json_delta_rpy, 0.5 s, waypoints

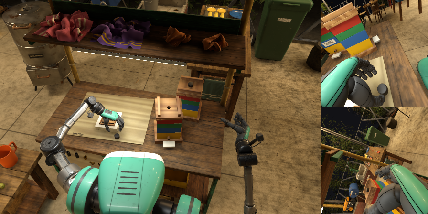R 524 -293 397, 63 77 10, 75 -56 -36, 96, tips 15 -12 123, 21 106 124, 4 106 125, -13 107 122, -28 104 102. L 506 325 93, -22 -16 -96, -35 93 -8, 52, tips 15 -13 124, 21 -80 125, 4 -80 125, -13 -80 121, -27 -82 109. Base. Camera -278 -213 1264, 65 21 -73, 30 -95 0

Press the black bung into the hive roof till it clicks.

{"right": {"position": {"x": -0.3, "y": 0.3, "z": 0.1}}, "left": {"position": {"x": 2.1, "y": -3.6, "z": -16.6}, "rotation": {"roll": 2.3, "pitch": -2.0, "yaw": -0.1}, "grip": 0.55, "thumb": {"thumb_x": 0.1, "thumb_y": 0.2, "thumb_z": 0.0}, "index": {"index_x": 0.0, "index_y": -0.2, "index_z": 0.0}, "middle": {"middle_x": 0.0, "middle_y": -0.1, "middle_z": 0.0}, "ring": {"ring_x": 0.0, "ring_y": 0.1, "ring_z": 0.0}, "little": {"little_x": 0.0, "little_y": -0.1, "little_z": 0.0}}, "base": {"forward": -0.1, "left": 0.2, "turn_left": 0.0}}
